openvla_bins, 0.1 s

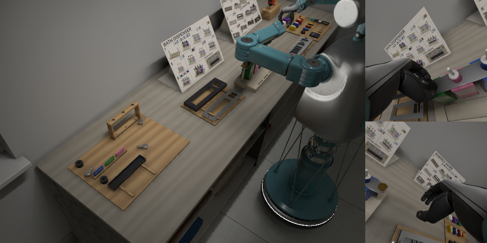R 607 -579 1820, 0 70 71, -65 -54 53, 28, tips 15 25 124, 24 68 126, 7 68 125. L 381 -362 1713, 0 70 72, 94 24 -23, 33, tips 15 -23 124, 24 -70 125, 7 -71 125. Base. Camera 1139, 1 -70 -72

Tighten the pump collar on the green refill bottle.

128 128 128 128 128 128 75 128 128 128 128 128 128 128 128 128 128 128 128 128 129 129 35 128 128 128 128 128 128 128 128 128 128 128 128
